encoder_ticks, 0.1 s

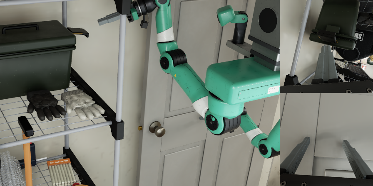R joints 0 13 99 0 -54 0, 535 -201 967, 84 0 -54, 0 100 0, 80. L joints 8 106 57 123 103 -145, 458 463 1570, 32 87 -37, -93 21 -31, 0. Torso joints 577. Camera -1002 1134 2083, 77 -45 -45, -48 -87 6
2050,2192,3169,2050,1436,2046,80,2136,3249,2702,3444,3224,400,0,577

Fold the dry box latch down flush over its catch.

2050,2191,3169,2050,1436,2046,80,2172,3270,2626,3486,3182,440,0,577
